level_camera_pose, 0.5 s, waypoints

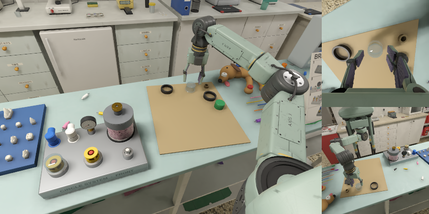R 179 485 712, 0 100 0, 100 0 -5, 61. Base. Camera 558, 4 69 72, 100 -5 0
R545621428500600500600500495061 B500500500

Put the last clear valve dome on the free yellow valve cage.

R545631427500600500600500495061
